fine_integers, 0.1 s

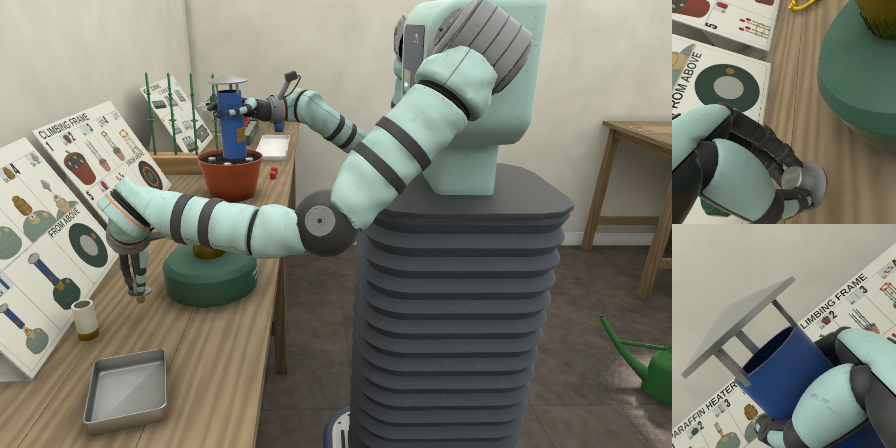R 451 -131 314, 49 87 -4, 87 -49 0, 21, tips 12 22 102, 17 65 107, 3 46 104. L 562 156 63, 0 0 -100, -58 81 0, 11, tips 12 -24 104, 18 -50 105, 3 -46 105. Base. Camera 246 894 495, -4 -92 -39, -100 3 2
45085,-13123,31365,-16180,-9443,-15483,2098,1203,2213,10219,1697,6502,10674,333,4640,10414,56177,15585,6289,9632,-29875,-17,1125,1223,-2430,10401,1798,-4981,10540,329,-4649,10494,0,0,0

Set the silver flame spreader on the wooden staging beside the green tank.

45080,-13129,31389,-16178,-9452,-15480,598,1203,4213,9719,1700,6181,10671,433,3040,9614,56067,15536,4226,9647,-29941,-72,0,1459,-4277,9708,1646,-3713,10031,334,-4087,10295,11,-1,-2
